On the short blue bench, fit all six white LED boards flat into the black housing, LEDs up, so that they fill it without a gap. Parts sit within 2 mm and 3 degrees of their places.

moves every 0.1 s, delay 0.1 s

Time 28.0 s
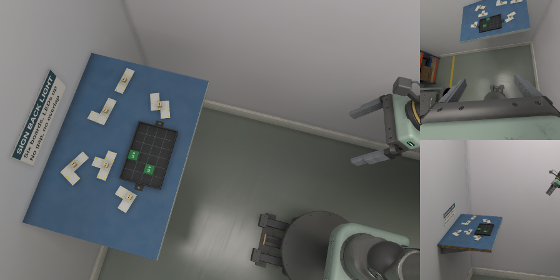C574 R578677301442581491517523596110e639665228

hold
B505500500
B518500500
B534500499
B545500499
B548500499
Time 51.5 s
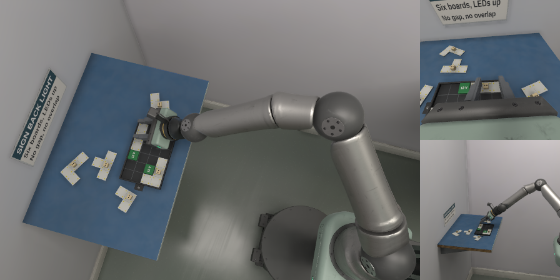C574 R445744330422561514518500598038e565658307

R522494534500486499500
R524500537500485499500
R522507535500487499500
R518512528500489499500
R512513519500493499500
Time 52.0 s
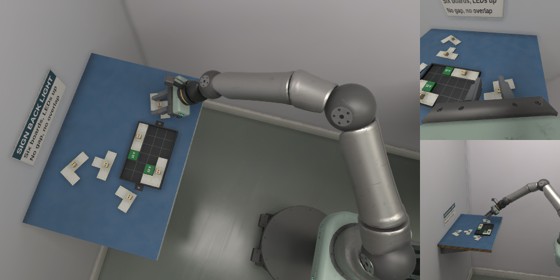C574 R457745348422563495493500600038e572664314

R507511511500496499500
R503506504
hold
hold
hold
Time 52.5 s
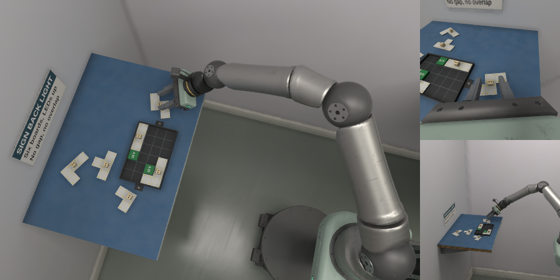C574 R459748351423563492489500599038e572667316

R496506499
R493512499
R494513499
R497509500
R499504500
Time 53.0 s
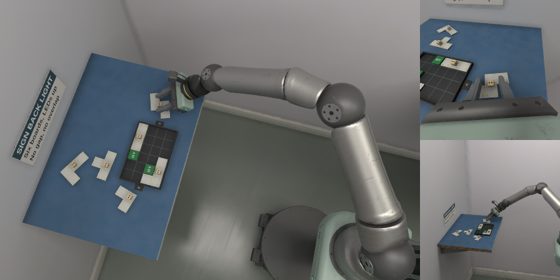C574 R457753351423563492489500599038e570670317

hold
hold
R500500500500500500462
hold
hold
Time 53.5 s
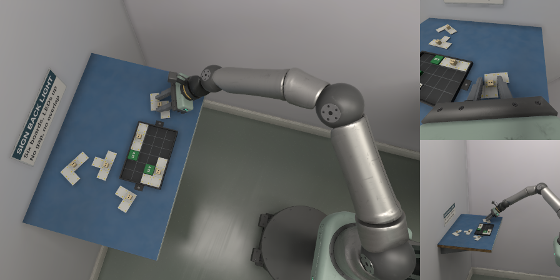C574 R457753351423563492489500599012e570671317

hold
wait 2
R500493500
R500485498500501500500
R499479493500503500500
R498478486500505500500
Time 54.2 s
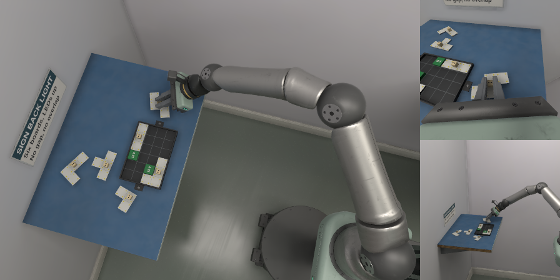C574 R457749350423563493491500600012e571666315

R497481477500508500500
R496486469500511500500
R495493462500513500500
R495499459500513500500
R495501463500512499500
